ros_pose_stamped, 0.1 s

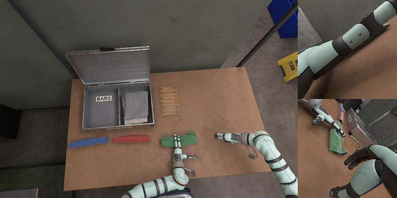R 570 -237 918, 8 20 -98, 37 90 21, 51, tips 13 7 105, 18 71 105, 4 71 105. L 554 -12 820, 46 -20 -86, -89 -9 -45, 81, tips 103 -4 28, 23 -120 81, 6 -132 82. Base. Camera 489 180 1891, 34 -4 -94, -9 -100 0
right_pose: {position: {x: 0.5698, y: -0.2375, z: 0.9181}, orientation: {x: 0.192, y: 0.976, z: 0.104, w: 0.019}}
right_gripper: {position: 0.0508}
right_thumb: {thumb_x: 0.0126, thumb_y: 0.0075, thumb_z: 0.1048}
right_index: {index_x: 0.0176, index_y: 0.0710, index_z: 0.1055}
right_middle: {middle_x: 0.0036, middle_y: 0.0706, middle_z: 0.1053}
left_pose: {position: {x: 0.5536, y: -0.0115, z: 0.8200}, orientation: {x: -0.698, y: 0.667, z: -0.245, w: 0.090}}
left_gripper: {position: 0.0806}
left_thumb: {thumb_x: 0.1032, thumb_y: -0.0042, thumb_z: 0.0283}
left_index: {index_x: 0.0225, index_y: -0.1203, index_z: 0.0809}
left_middle: {middle_x: 0.0057, middle_y: -0.1317, middle_z: 0.0824}
base: {forward: 0.0000, left: 0.0000, turn_left: 0.000}

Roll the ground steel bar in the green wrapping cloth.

right_pose: {position: {x: 0.5706, y: -0.2379, z: 0.9173}, orientation: {x: 0.192, y: 0.976, z: 0.104, w: 0.019}}
right_thumb: {thumb_x: 0.0127, thumb_y: 0.0076, thumb_z: 0.1048}
right_index: {index_x: 0.0176, index_y: 0.0709, index_z: 0.1054}
right_middle: {middle_x: 0.0037, middle_y: 0.0704, middle_z: 0.1056}
left_pose: {position: {x: 0.5403, y: -0.0120, z: 0.8173}, orientation: {x: -0.701, y: 0.667, z: -0.241, w: 0.082}}
left_thumb: {thumb_x: 0.1033, thumb_y: -0.0036, thumb_z: 0.0281}
left_index: {index_x: 0.0226, index_y: -0.1203, index_z: 0.0808}
left_middle: {middle_x: 0.0077, middle_y: -0.1197, middle_z: 0.0944}
base: {forward: -0.0002, left: -0.0001, turn_left: 0.000}
